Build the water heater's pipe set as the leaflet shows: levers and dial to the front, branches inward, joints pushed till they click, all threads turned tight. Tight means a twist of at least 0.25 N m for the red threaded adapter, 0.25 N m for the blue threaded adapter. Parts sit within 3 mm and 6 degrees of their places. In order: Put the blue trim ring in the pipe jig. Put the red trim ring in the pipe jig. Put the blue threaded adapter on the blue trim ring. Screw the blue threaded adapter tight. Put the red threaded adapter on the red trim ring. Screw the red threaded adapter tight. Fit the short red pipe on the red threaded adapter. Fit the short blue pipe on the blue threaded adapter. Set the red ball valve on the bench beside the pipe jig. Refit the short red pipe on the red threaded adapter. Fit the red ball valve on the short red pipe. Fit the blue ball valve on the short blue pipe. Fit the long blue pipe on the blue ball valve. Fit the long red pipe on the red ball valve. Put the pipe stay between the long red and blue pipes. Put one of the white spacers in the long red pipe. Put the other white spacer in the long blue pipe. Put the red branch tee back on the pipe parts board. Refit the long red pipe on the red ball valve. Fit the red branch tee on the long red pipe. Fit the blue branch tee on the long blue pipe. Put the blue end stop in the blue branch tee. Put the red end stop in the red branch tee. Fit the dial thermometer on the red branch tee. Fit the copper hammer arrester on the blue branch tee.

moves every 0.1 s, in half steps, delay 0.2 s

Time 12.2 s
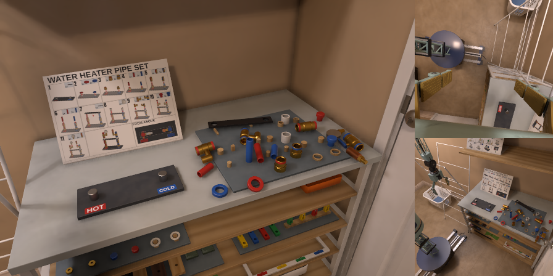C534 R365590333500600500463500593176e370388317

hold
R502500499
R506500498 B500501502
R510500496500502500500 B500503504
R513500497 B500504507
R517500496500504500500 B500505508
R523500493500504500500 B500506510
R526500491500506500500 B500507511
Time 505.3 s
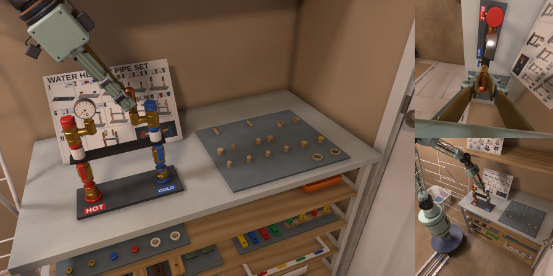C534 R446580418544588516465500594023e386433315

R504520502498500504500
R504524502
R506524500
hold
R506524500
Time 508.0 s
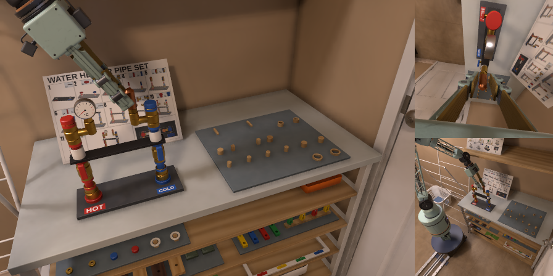C534 R443576417544588516465500594036e383432309

R466420463497508508500
R471428467498508510500
R478442471497506508500
R486460481497504505500
R490474488
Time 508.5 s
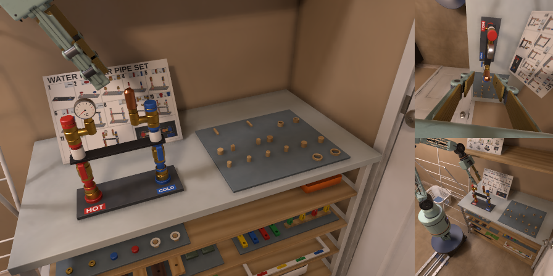C534 R435556410540591514471498596070e379429293

R496488495
hold
hold
R500500500
hold
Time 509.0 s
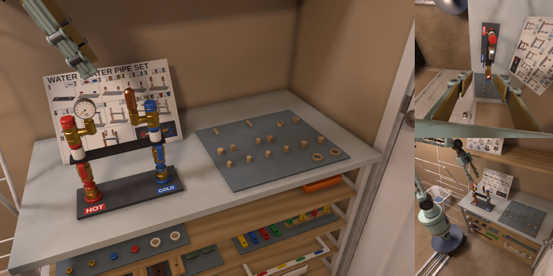C534 R433551407538592512472499596070e379429290

hold
hold
hold
hold
hold
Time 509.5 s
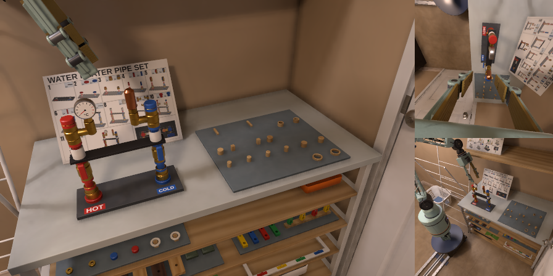C534 R433551407538592512473499596070e379429291

hold
hold
hold
hold
hold
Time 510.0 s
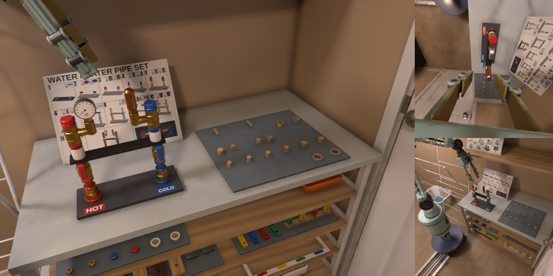C534 R433551407538592512473499596070e379429291

done
